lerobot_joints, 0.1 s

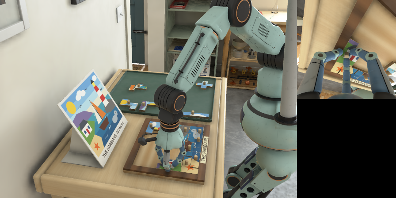R joints -61 46 86 -9 47 149, 258 505 36, 0 -2 -100, 14 -99 2, 22, tips 0 -19 146, 16 10 147, -17 10 146. Torso joints 291. Base. Camera 8 1284 729, 33 -81 -48, -93 -38 -1
{"j1.pos": -61.5, "j2.pos": 45.8, "j3.pos": 85.6, "j4.pos": -8.7, "j5.pos": 46.6, "j6.pos": 149.3, "grip.pos": 15, "thumb_x.pos": 0.0, "thumb_y.pos": -19.1, "thumb_z.pos": 146.4, "index_x.pos": 16.0, "index_y.pos": 9.5, "index_z.pos": 146.5, "middle_x.pos": -16.5, "middle_y.pos": 9.7, "middle_z.pos": 146.3, "t1.pos": 291.1, "forward.pos": 0.0, "left.pos": 0.0, "turn_left.pos": 0.0}

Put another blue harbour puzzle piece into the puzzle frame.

{"j1.pos": -61.5, "j2.pos": 45.4, "j3.pos": 85.6, "j4.pos": -8.7, "j5.pos": 46.9, "j6.pos": 149.3, "grip.pos": 16, "thumb_x.pos": 0.0, "thumb_y.pos": -19.4, "thumb_z.pos": 146.4, "index_x.pos": 16.5, "index_y.pos": 9.9, "index_z.pos": 146.6, "middle_x.pos": -16.9, "middle_y.pos": 9.9, "middle_z.pos": 146.3, "t1.pos": 291.1, "forward.pos": 0.1, "left.pos": 0.0, "turn_left.pos": 0.0}
